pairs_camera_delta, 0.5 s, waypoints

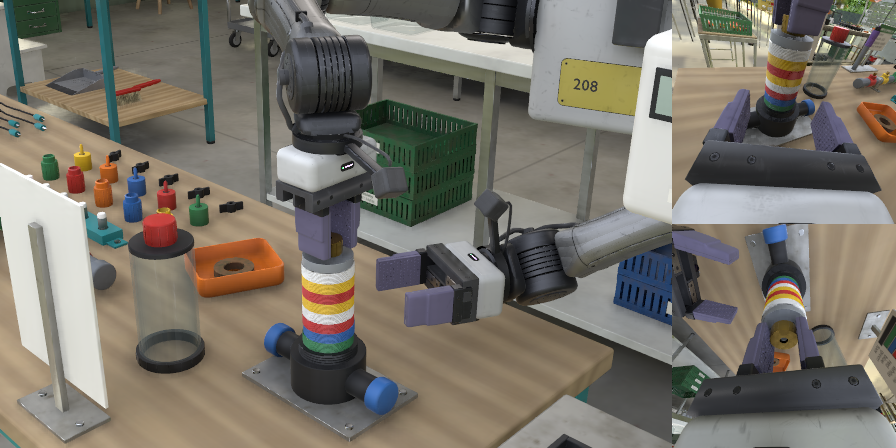R -8 14 930, 0 91 41, -69 30 -66, 29. L 72 73 986, -95 13 -30, -33 -39 86, 74. Base. Camera 582, 0 -91 -41

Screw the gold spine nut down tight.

R: position x=+0 y=+0 z=+0 rotation rx=+0.5 ry=+8.8 rz=+4.0 grip=+15 | L: position x=+0 y=+0 z=+0 rotation rx=+0.1 ry=+0.0 rz=-0.1 | base forward=+0 left=+0 turn_left=+0.0
